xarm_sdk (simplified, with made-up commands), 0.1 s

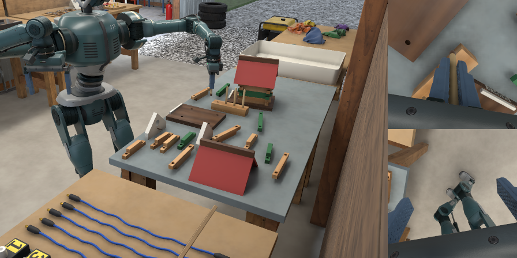R 366 -365 281, 1 0 -100, -66 -75 -1, 110. L 439 383 135, 0 1 -100, -74 67 1, 9. Base. Camera 1476 -838 736, -60 65 -47, 72 70 4
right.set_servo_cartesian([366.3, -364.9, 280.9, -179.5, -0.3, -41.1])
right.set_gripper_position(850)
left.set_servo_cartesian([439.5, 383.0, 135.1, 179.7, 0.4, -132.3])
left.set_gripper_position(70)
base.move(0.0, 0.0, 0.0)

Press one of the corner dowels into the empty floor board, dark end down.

right.set_servo_cartesian([366.4, -365.2, 280.4, -179.4, -0.3, -41.1])
left.set_servo_cartesian([433.3, 317.2, 129.1, 179.8, 0.2, -132.3])
left.set_gripper_position(0)
